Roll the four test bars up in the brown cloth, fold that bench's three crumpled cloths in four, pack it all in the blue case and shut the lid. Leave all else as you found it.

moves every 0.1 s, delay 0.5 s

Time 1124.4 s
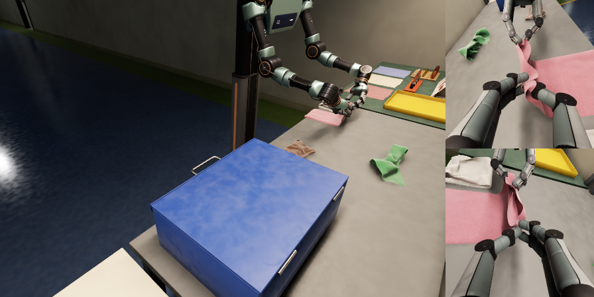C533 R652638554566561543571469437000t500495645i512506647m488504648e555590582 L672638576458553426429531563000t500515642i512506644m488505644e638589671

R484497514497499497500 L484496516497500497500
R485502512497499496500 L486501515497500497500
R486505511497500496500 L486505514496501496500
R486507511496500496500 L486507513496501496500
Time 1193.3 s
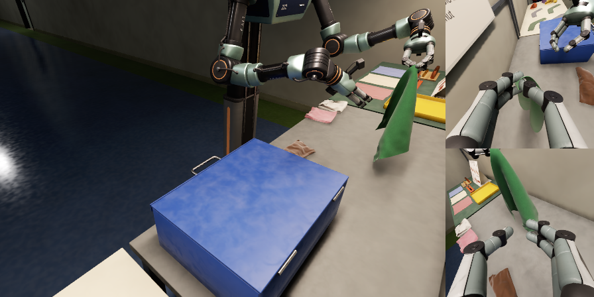C533 R614582457585547525517521404020t500481646i512518647m488518646e499568490 L664560474469550419420533551000t500503645i512498647m488500645e627563570

R493519511495500486500 L503484502497492488500
R494516509496500488500 L502486502497493490500
R497508505498500493500 L501492502498496494500
R499501502 L500497501
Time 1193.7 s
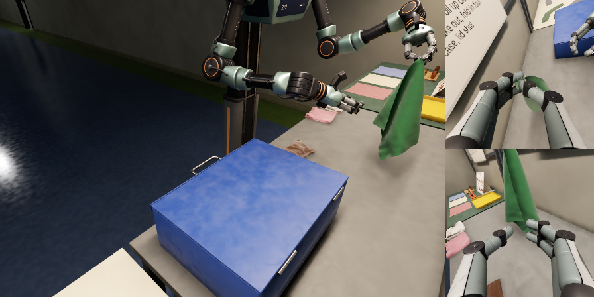C533 R611590461593530522520510403020t500481646i512518647m488518646e494568498 L666553475487550414423549540000t500503645i512499647m488500645e622565570

L500499501i500523485
hold
hold
hold
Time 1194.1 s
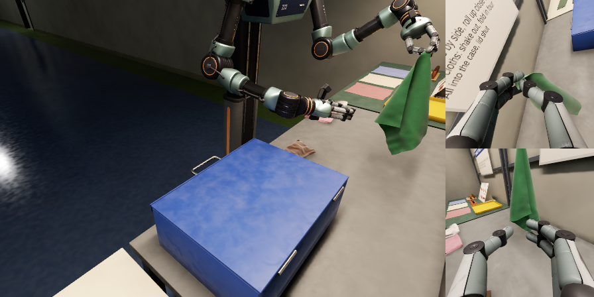C533 R609597465597514521521501402020t500481646i512518647m488518646e494569503 L668548475503547412428562531000t500503645i512499647m488499645e616566568

L499499501
L500500501
hold
L500499501
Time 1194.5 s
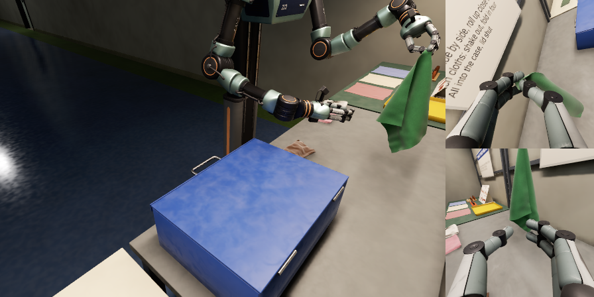C533 R609597465597513521521501402020t500481646i512518647m488518646e494569503 L668548475504547412428563530000t500503645i512499647m488499645e616566568

hold
hold
hold
hold
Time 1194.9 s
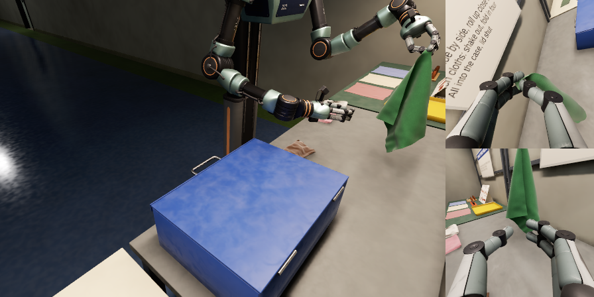C533 R609597465597513521521501402020t500481646i512518647m488518646e494569503 L668548475504547412428563530000t500503645i512499647m488499645e616566568

hold
hold
hold
hold
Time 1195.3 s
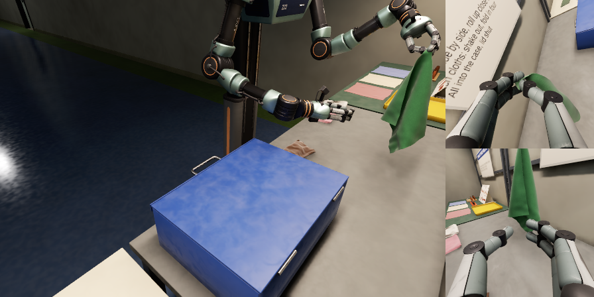C533 R609597465597514521521501402020t500481646i512518647m488518646e494569503 L668548475504547412428562530000t500503645i512499647m488499645e616565568

hold
hold
hold
hold
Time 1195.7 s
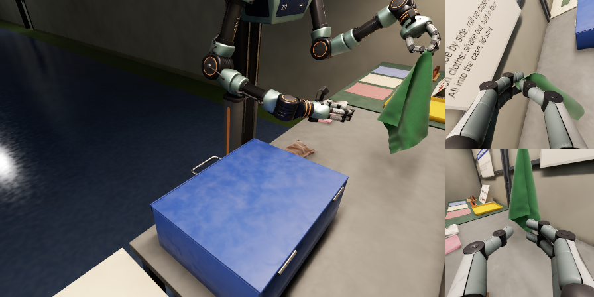C533 R609597465597513521521501402020t500481646i512518647m488518646e494569503 L668548475504547412428563530000t500503645i512499647m488499645e616565568

hold
hold
hold
hold
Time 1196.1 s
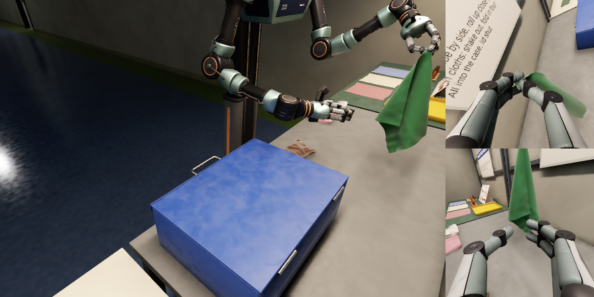C533 R609597465597513521521501402020t500481646i512518647m488518646e494569503 L668548475504547412428562530000t500503645i512499647m488499645e616565568

hold
hold
hold
hold
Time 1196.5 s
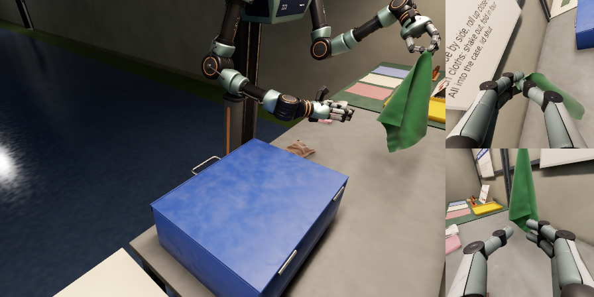C533 R609597465597513521521501402020t500481646i512518647m488518646e494569503 L668548475504547412428562530000t500503645i512499647m488499645e616565568

hold
hold
hold
hold
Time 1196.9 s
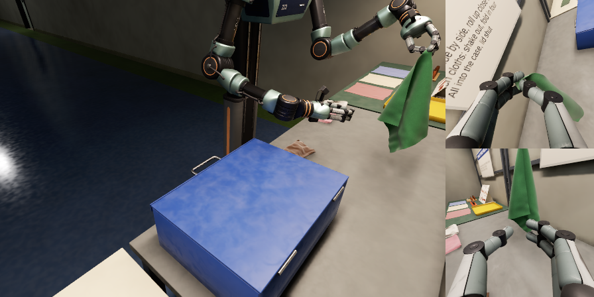C533 R609597465597513521521501402020t500481646i512518647m488518646e494569503 L668548475504547412428562530000t500503645i512499647m488499645e616565568

hold
hold
hold
hold
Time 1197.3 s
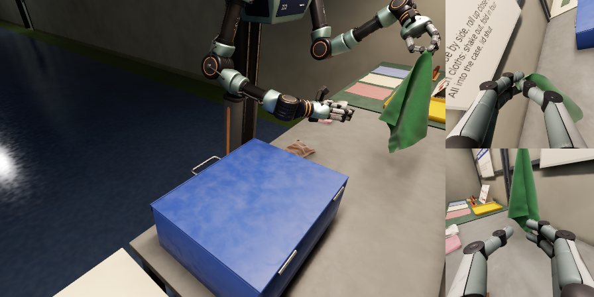C533 R609597465597513521521501402020t500481646i512518647m488518646e494569503 L668548475504547412428563530000t500503645i512499647m488499645e616565568

hold
hold
hold
hold
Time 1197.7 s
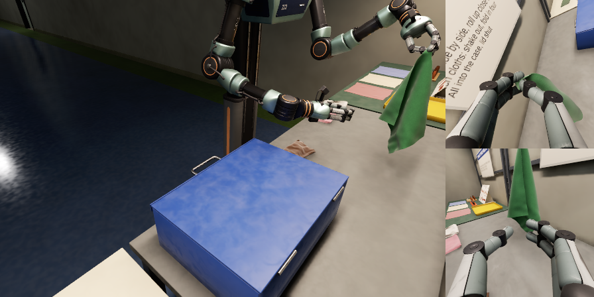C533 R609597465597513521521501402020t500481646i512518647m488518646e494569503 L668548475504547412428562530000t500503645i512499647m488499645e616565568

hold
hold
hold
hold
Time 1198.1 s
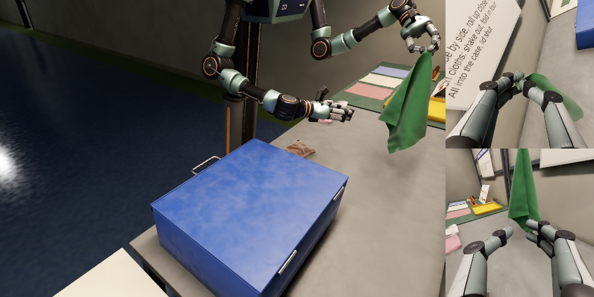C533 R609597465597513521521501402020t500481646i512518647m488518646e494569503 L668548475504547412428562530000t500503645i512499647m488499645e616565568

hold
hold
hold
hold
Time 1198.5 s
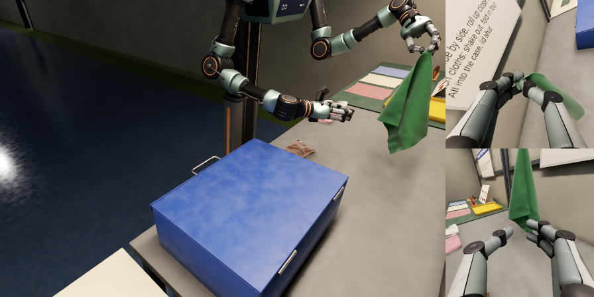C533 R609597465597513521521501402020t500481646i512518647m488518646e494569503 L668548475504547412428562530000t500503645i512499647m488499645e616565568

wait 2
L499499501500503494500
L499499501501507488500
L499499502501508486500m500522487
L500499502500508485500
L500499501500507485500
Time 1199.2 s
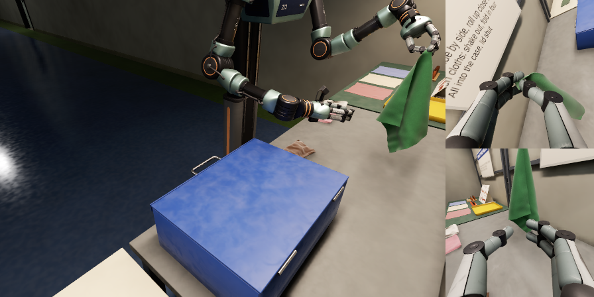C533 R609597465597513521521501402020t500481646i512518647m488518646e494569503 L668548475504547412428562530000t500503645i512499647m488499645e616565568

L499499501500507485500
L499499501501508486500
L499499501501508486500
L500499501500508486500
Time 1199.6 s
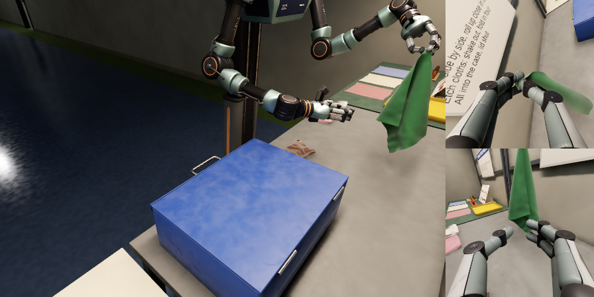C533 R609597465597513521521501402020t500481646i512518647m488518646e494569503 L668548475503547412442572537000t500503645i512499647m488499646e616565568

L499500501500507486500
L499498501500508485500
L499499501501508485500i500522486
L500499501501508486500
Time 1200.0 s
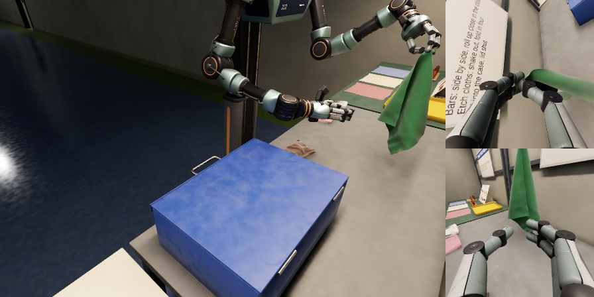C533 R609597465597513521521501402020t500481646i512518647m488518646e494569503 L668548475503547412463582543000t500501644i512500646m488499646e616565568

L499499501500508486500t500473481
L500499502501508486500
L499499501500508485500
L499499501500508485500
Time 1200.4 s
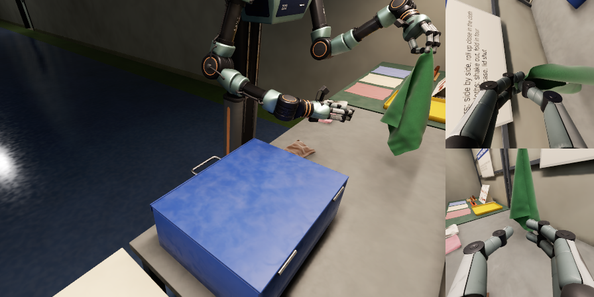C533 R609597465597513521521501402020t500481646i512518647m488518646e494569503 L668548475504547412486588546000t500501644i512500646m488498646e616565568

L499499501501508486500
L499498501501507486500
L499499501500507485500
L499499502500508485500
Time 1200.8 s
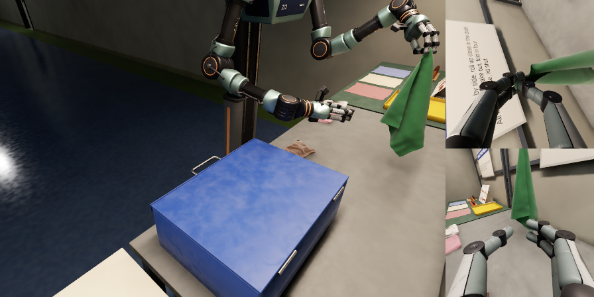C533 R609597465597514521521501402020t500481646i512518647m488518646e494569503 L668548475503547412509588547000t500500644i512500646m488498646e616565568

L500499502500507486500
L500499502500505491500
hold
hold
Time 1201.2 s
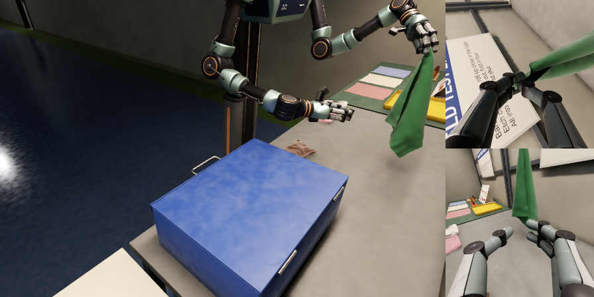C533 R609597465597513521521501402020t500481646i512518647m488518646e494569503 L668548475503547412532583546000t500500644i512500646m488498646e616565568

hold
hold
hold
hold
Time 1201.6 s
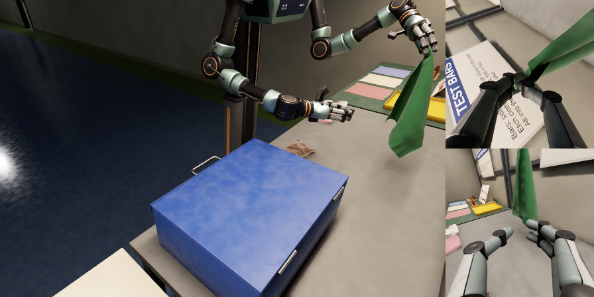C533 R609597465597513521521501402020t500481646i512518647m488518646e494569503 L668548475503547412549576542000t500500644i512500646m488498646e616566568

hold
hold
hold
hold
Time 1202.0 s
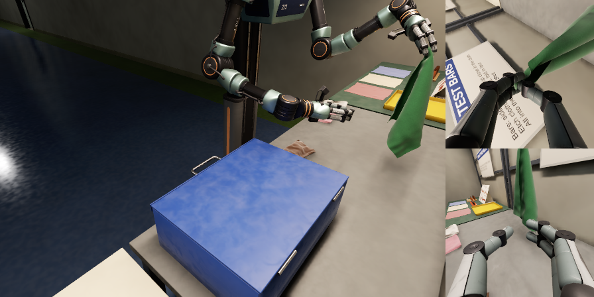C533 R609597465597513521521501402020t500481646i512518647m488518646e494569503 L668548475503547412549576542000t500500644i512500646m488498646e616566568

hold
hold
hold
hold
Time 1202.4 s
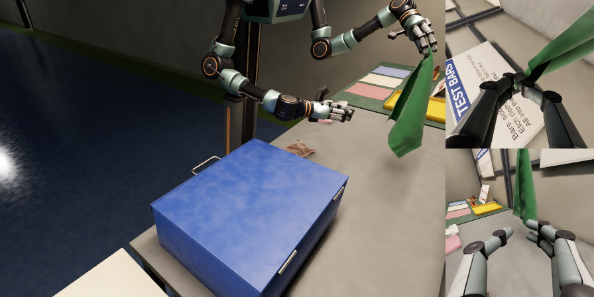C533 R609597465597513521521501402020t500481646i512518647m488518646e494569503 L668548475503547412549576542000t500500644i512500646m488498646e616566568

hold
hold
hold
hold
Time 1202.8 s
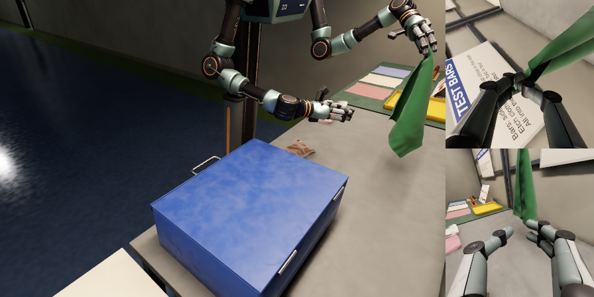C533 R609597465597513521521501402020t500481646i512518647m488518646e494569503 L668548475503547412549576542000t500500644i512500646m488498646e616566568

hold
hold
hold
L499498501
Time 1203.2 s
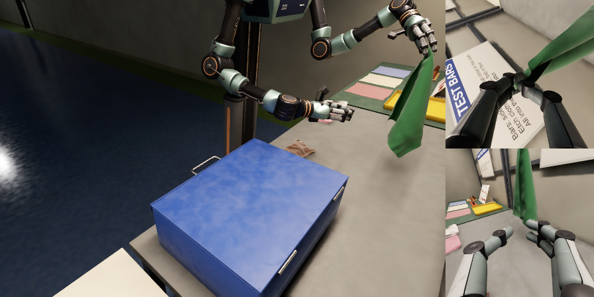C533 R609597465597513521521501402020t500481646i512518647m488518646e494569503 L668548475503547412548576542000t500500644i512500646m488498646e616566568

hold
Re498506499 Le503504496
Re496510499 Le505508494
R500498501e495513498 Le506510493
R500497501e495514497 L500497501e507510492
Re494516497 Le508512491
Re493518496 Le509513490
Re493518495 Le509513490
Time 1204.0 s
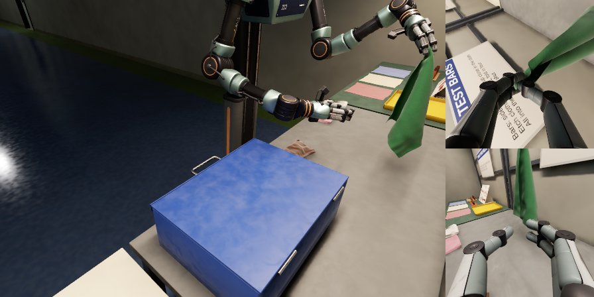C533 R609597465597514521521501402020t500481646i512518647m488518646e493571503 L668548475503547412549576542000t500500644i512500646m488498646e617567567

Re494518494 Le510513490
Re494518494 Le510513490
Re495517494 L499499501e509511491
R499500501e496515494 Le508510492
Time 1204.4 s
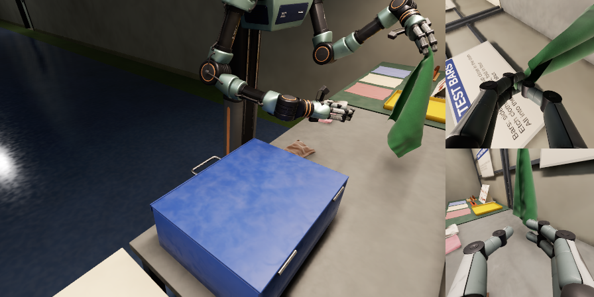C533 R609597465597514521521501402020t500481646i512518647m488518646e491577502 L668547475503547412548576543000t500500644i512500646m488498646e620572564

Re497513495 Le507508493
Re498510496 Le506506495
L500500501
Re500504499 Le502502498
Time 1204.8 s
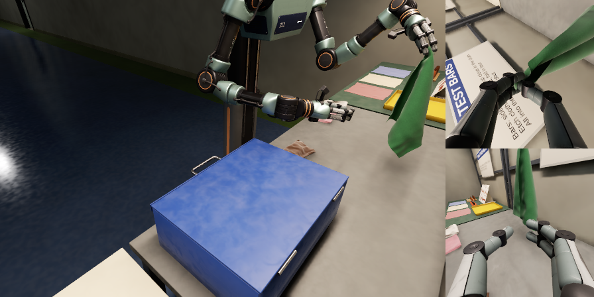C533 R609597465597514521521501402020t500481646i512518647m488518646e488585499 L668547475503547412548576543000t500500644i512500646m488498646e624578560

hold
L499499502
hold
hold
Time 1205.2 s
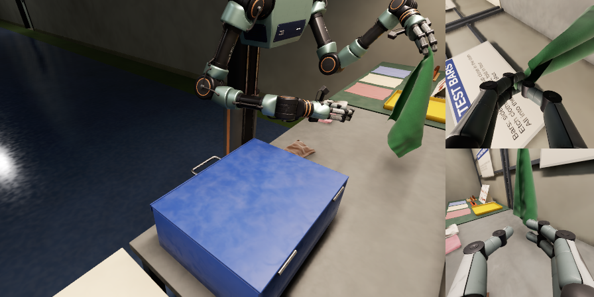C533 R609597465597514521521501402020t500481646i512518647m488518646e486588497 L668547475503547412548576542000t500500644i512500646m488498646e626580558

hold
hold
R508504502500498498500
R516508502501496496500
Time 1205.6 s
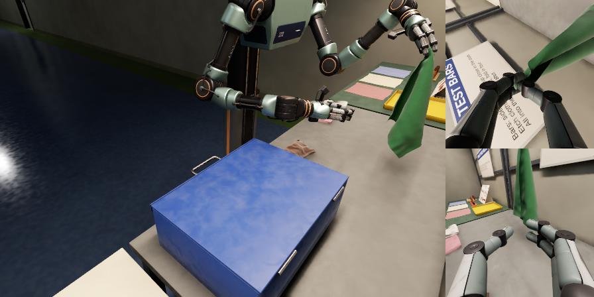C533 R609597465597514521521501402020t500481646i512518647m488518646e486589497 L668547475503547412549576542000t500500644i512500646m488498646e626581558

R520509502501496495500
R520509502502495495500
R519509503502495495500
R518509502501495495500
R518509502501495495500
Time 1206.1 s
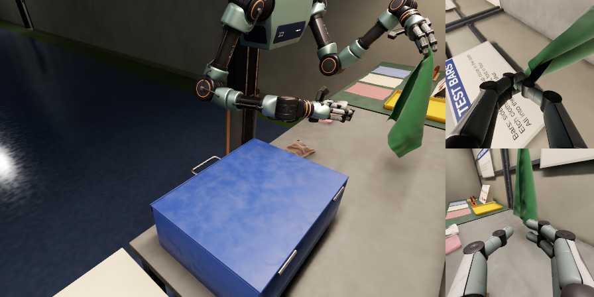C533 R611598465597512523523501403020t500481646i512518647m488518646e492591499 L668547475503547412549576542000t500500644i512500646m488498646e626581558

R519509502502495495500
R519509503502496495500
R519509503501496495500
R519509502501495496500
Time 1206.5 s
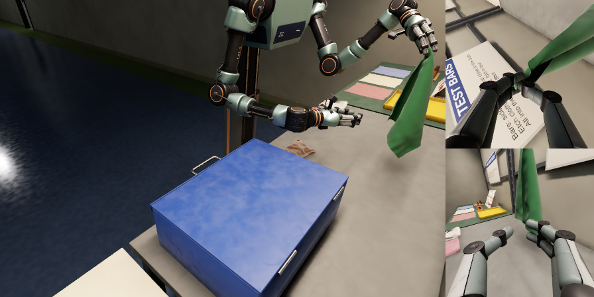C533 R619602466595504530529501404020t500481646i512518647m488518646e504595500 L668548475503547412548576542000t500500644i512500646m488498646e626581558

R519509502501495496500
R519509502502495495500
R518509502502495495500
R519509502501495495500
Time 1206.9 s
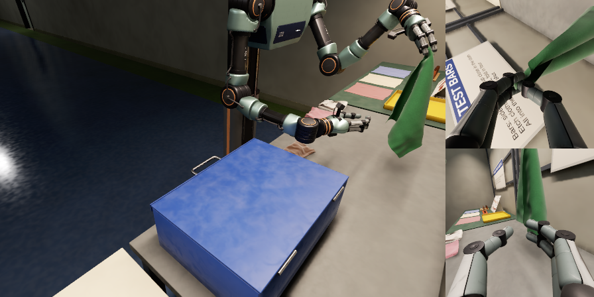C533 R627606466593495536536501407020t500481646i512518647m488518646e516596498 L668548475503547412548576542000t500500644i512500646m488498646e626581558

R518509503501496496500
R511505502
R504501501500499499500
R499499501
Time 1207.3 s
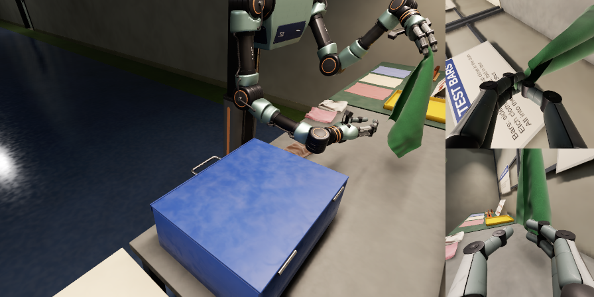C533 R636610467590488542543501410020t500481646i512518647m488518646e528595494 L668548475503547412548576542000t500500644i512500646m488498646e626581558

hold
hold
hold
hold
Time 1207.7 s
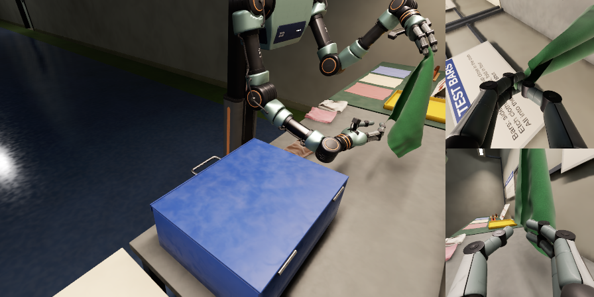C533 R642613468587483546547500412020t500481646i512518647m488518646e536593490 L669548475503547412548577542000t500500644i512500646m488498646e626581558

hold
hold
hold
hold
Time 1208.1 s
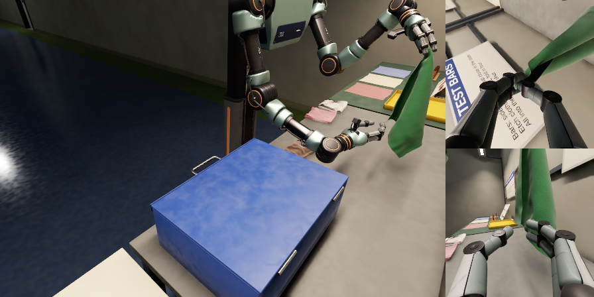C533 R642613468587482546547499412020t500481646i512518647m488518646e536593490 L668548475503547412548577542000t500500644i512500646m488498646e626581558

hold
hold
hold
hold
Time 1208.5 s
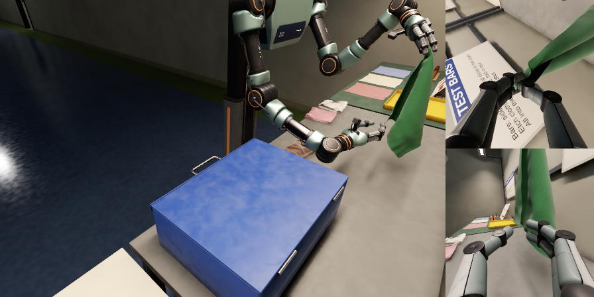C533 R642613468587483546547499412020t500481646i512518647m488518646e536593490 L668548475503547412548577542000t500500644i512500646m488498646e626581558

hold
R504498504501500499500t500502500i500499500m500499500
R509497506501499498500t500506498i500496499m500496499
R512496508501498498500t500503499i500498499m500498499
R512496508501498498500t500507497i500494498m500494498
R511496508501499498500t500500501i500499500m500500501
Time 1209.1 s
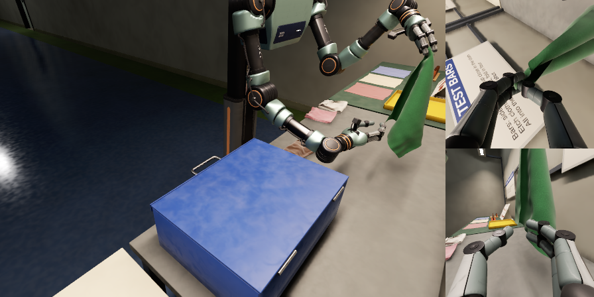C533 R642613468587483546547499412020t500481646i512518647m488518646e536593490 L668548475503547412548576542000t500500644i512500646m488498646e626581558

R511496507501499497500t500504499i500497500m500498500 L499499501
R511496507501499498500t500496502i500502502m500502502
R511497508501499499500i500502501m500501501
R511498509
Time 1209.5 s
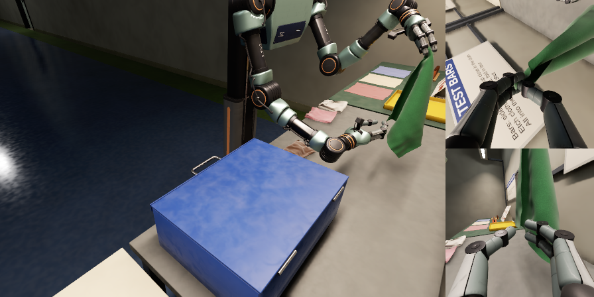C533 R646612470585479548549500413013t500485644i512515645m488515645e541592490 L668548475503547412548576542000t500500644i512500646m488498646e626581558

R510498509
R510497509
R509497508
R506498506
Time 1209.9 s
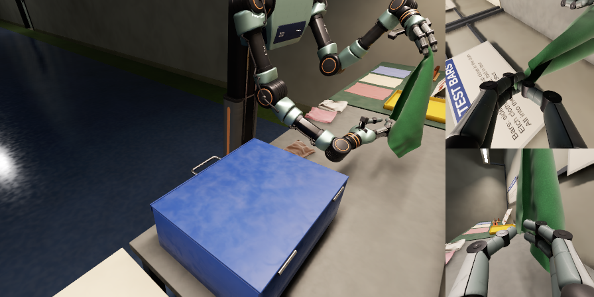C533 R651611473584476549550500413013t500485645i512515647m488515647e546590490 L668548475503547412548577542000t500500644i512500646m488498646e626581558

hold
hold
hold
hold
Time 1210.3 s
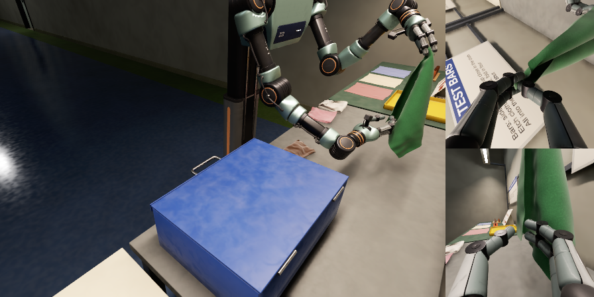C533 R656611477584476549550500413015t500483646i512516647m488516647e550589491 L668548475503547412548577542000t500500644i512500646m488498646e626581558

hold
hold
hold
hold
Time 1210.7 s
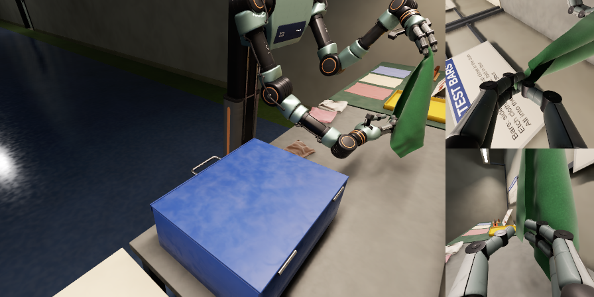C533 R657611477584476549550500413016t500483646i512516647m488516647e550589491 L668548475503547412548577542000t500500644i512500646m488498646e626581558

hold
hold
Rt500505500i500495500m500494500
hold
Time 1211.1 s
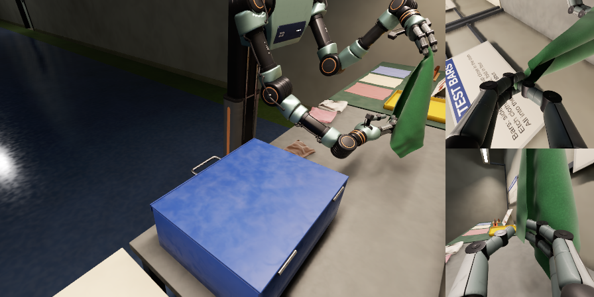C533 R657611477584476549550500413016t500483646i512516647m488516647e550589491 L668548475503547412548577542000t500500644i512500646m488498646e626581558

Rt500505500i500495500m500494500
Rt500505500i500495500m500494500
Rt500505500i500495500m500494500
Rt500505500i500495500m500494500
Rt500505500i500495500m500493499
Rt500505500i500495500
Rt500506500i500494500
